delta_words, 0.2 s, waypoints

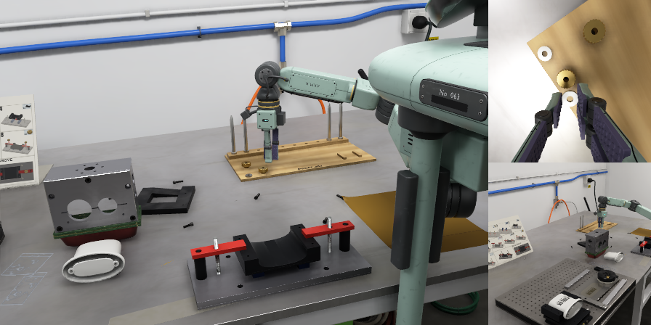R 50 451 1262, -2 100 -1, 30 2 95, 19. Base. Camera 516, -2 35 94, 100 6 0

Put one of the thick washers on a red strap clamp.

R left 50 up 30 near 90 tipnear 1 cw 2 tipleft 2 close 10 B500500500
